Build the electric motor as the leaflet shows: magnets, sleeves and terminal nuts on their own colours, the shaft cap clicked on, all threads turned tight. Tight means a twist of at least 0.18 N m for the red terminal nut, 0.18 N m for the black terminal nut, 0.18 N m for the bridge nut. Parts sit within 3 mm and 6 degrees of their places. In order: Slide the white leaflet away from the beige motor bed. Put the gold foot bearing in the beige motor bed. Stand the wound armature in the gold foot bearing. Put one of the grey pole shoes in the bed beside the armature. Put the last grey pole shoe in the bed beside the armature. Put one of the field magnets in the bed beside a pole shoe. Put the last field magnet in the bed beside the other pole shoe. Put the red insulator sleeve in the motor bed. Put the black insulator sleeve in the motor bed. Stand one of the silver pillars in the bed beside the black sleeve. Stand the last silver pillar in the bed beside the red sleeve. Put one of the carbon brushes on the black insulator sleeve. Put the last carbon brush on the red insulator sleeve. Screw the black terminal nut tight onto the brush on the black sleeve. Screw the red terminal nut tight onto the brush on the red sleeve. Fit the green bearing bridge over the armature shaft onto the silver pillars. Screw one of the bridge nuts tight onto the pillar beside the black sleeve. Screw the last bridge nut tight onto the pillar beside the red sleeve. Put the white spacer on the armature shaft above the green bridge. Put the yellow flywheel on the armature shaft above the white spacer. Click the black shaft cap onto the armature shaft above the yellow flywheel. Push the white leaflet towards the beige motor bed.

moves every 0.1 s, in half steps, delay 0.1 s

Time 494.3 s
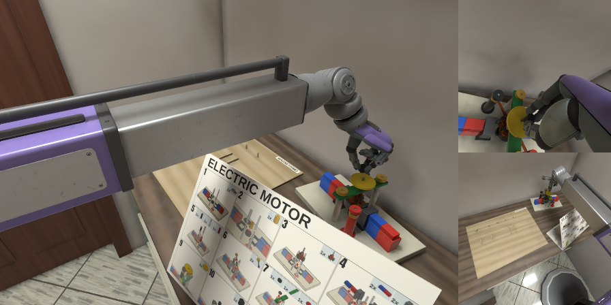C535 R578601377500600500600500493007t516538621i523561623m506559622r492529564l483531556e527550363

Rt499510496i499494498m500494497
hold
hold
Ri499495499
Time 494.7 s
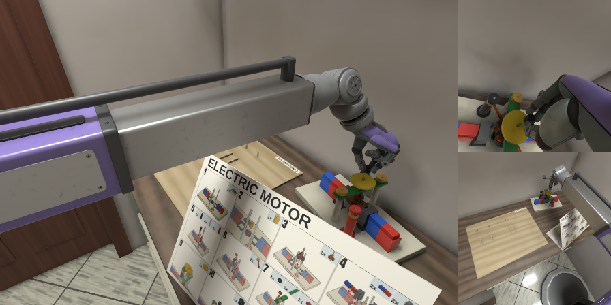C535 R580601376500600500600500493008t515537621i523561622m506559622r492529564l483531556e529550362

hold
hold
R498498500
hold
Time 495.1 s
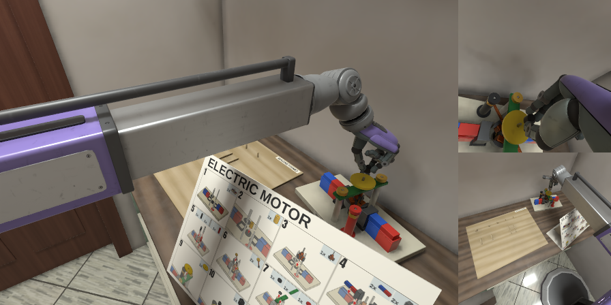C535 R580601376500600500600500493008t515537621i523561622m506559622r492529564l483531556e529550362

hold
hold
R498504498502500500500
R496512497504500499500
R496516497506500499500
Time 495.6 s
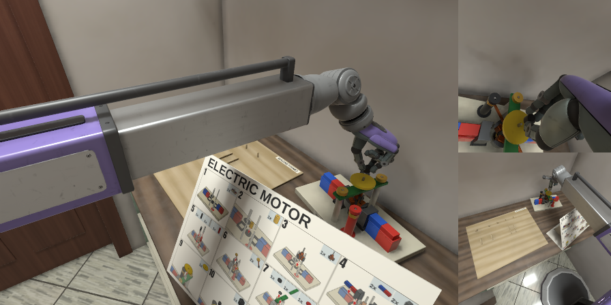C535 R579601377500600500600500493008t515537621i523561622m506559622r492529564l483531556e529550362

R496514497506498499500
R498508498
R498504498
Rt501510497
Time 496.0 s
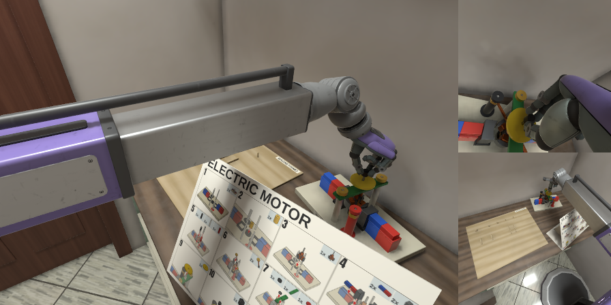C535 R579604377501600504600500494008t515537621i523561622m506559622r492529564l483531556e528553361

hold
hold
R500500498500502498500
R500504500499502496500
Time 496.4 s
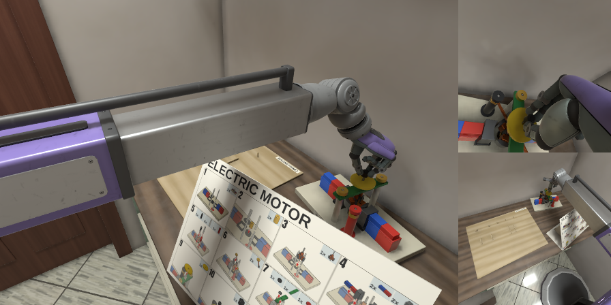C535 R579604377501600504600500494008t515537622i523561622m506559622r492529564l483531556e528553361

R498506500497502493500
R498508500
R498508498
R498508498
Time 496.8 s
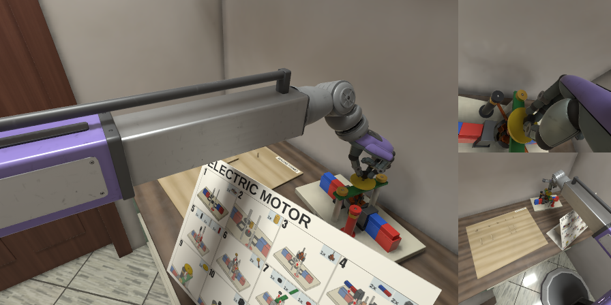C535 R579606377504600502600497493008t515537622i523561622m506559622r492529564l483531556e527555361

R498504498
hold
hold
R500500498
R500504498t502511496m500494498
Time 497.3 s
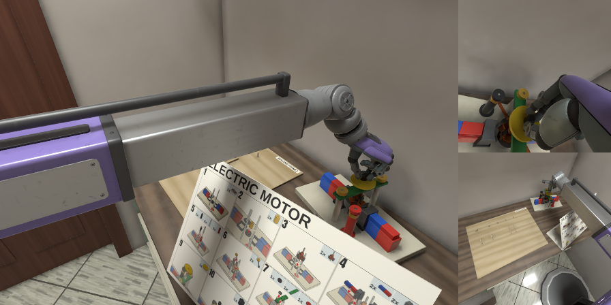C535 R579607377504600502600496493008t515537622i523561622m506559622r492529564l483531556e527557361

R498508498
R498508498
R498510500t501513495i499493498m500493497
R498512500t501514494i499492498m499492497
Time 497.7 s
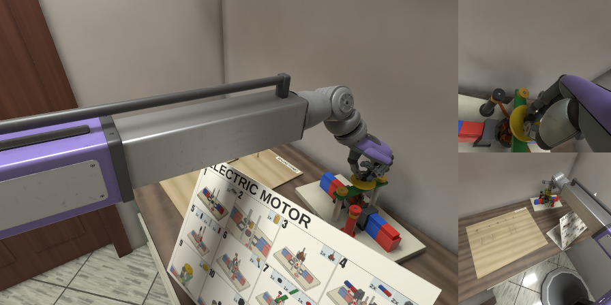C535 R579608377504600502600496493008t515537622i523561622m506559623r492529564l483531556e527557361

R498514498t501516493i499491497m499491496
R500514498
Rt502515494
Rt502514495
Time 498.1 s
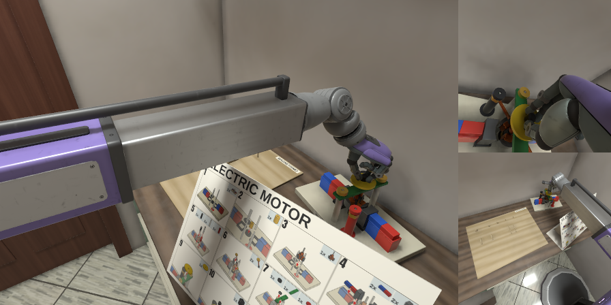C535 R579609377504600503600496493006t515538621i524561622m505558622r492529564l483531556e527558361

R498504498
R498500498
R498496498
R500494500
